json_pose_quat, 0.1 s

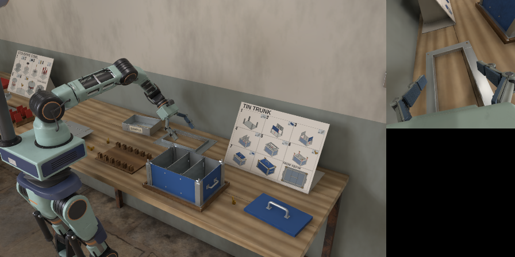R 657 -185 54, 2 -72 -70, -100 -2 -1, 138. Base. Camera -728 -1255 972, 72 53 -45, 58 -81 -3
{"arm": {"position": [0.657, -0.185, 0.054], "rotation": [0.270, 0.658, -0.645, 0.280], "gripper": 0.138}, "base": [0.000, 0.000, 0.000]}

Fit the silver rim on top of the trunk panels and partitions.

{"arm": {"position": [0.658, -0.185, 0.050], "rotation": [0.267, 0.658, -0.646, 0.279]}}
